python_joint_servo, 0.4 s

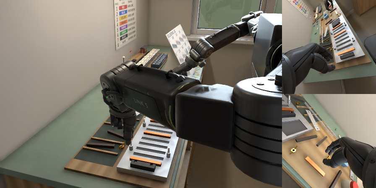R joints 53 91 -76 136 44 -47 52, 393 -300 86, 0 0 -100, 98 19 0, 20, tips 12 24 104, 20 55 105, 5 56 105, -8 34 55, -18 33 50. L joints 108 75 -114 117 108 -54 -36, 435 254 156, 0 9 -100, -35 93 8, 19, tips 13 -24 104, 20 -55 105, 6 -55 105, -8 -33 54, -18 -33 48. Torso joints 750. Base. Camera 248 750 514, 27 -87 -41, -96 -30 0
right.servo_j([0.917, 1.587, -1.318, 2.380, 0.765, -0.819, 0.905])
right.gripper.move(0.020)
right.move_thumb(0.012, 0.024, 0.104)
right.move_index(0.020, 0.055, 0.105)
right.move_middle(0.005, 0.056, 0.105)
right.move_ring(-0.008, 0.034, 0.055)
right.move_little(-0.018, 0.033, 0.050)
left.servo_j([1.888, 1.308, -1.996, 2.036, 1.892, -0.935, -0.632])
left.gripper.move(0.019)
left.move_thumb(0.013, -0.024, 0.104)
left.move_index(0.020, -0.055, 0.105)
left.move_middle(0.006, -0.055, 0.105)
left.move_ring(-0.008, -0.033, 0.054)
left.move_little(-0.018, -0.033, 0.048)
torso.move(0.750)
base.move(0.000, 0.000, 0.000)

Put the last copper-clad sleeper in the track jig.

right.servo_j([0.819, 1.589, -1.408, 2.402, 0.464, -0.837, 1.218])
right.move_thumb(0.013, 0.023, 0.104)
right.move_little(-0.018, 0.033, 0.049)
left.servo_j([1.913, 1.425, -1.953, 1.976, 1.908, -0.938, -0.544])
left.gripper.move(0.018)
left.move_index(0.019, -0.054, 0.105)
left.move_ring(-0.008, -0.033, 0.055)
left.move_little(-0.018, -0.033, 0.049)
